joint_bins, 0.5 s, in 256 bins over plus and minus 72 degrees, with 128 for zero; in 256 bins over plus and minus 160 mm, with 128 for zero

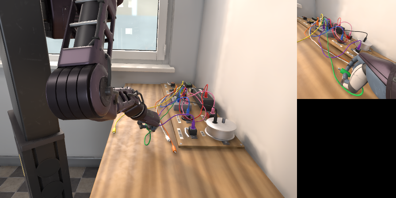R joints -39 36 -26 123 -28 -42 92, 237 -145 51, 16 36 -92, 92 -39 0, 1, tips 15 29 91, 15 48 93, 5 38 52, -8 35 48, -18 34 43. Torso joints 818. Base. Camera -185 -641 420, 60 71 -36, 77 -64 3

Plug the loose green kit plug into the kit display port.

139 125 125 111 130 132 128 0 128 128 128 128 128 128 128 128 128 128 128 128 128 128 128 128 128 128 128
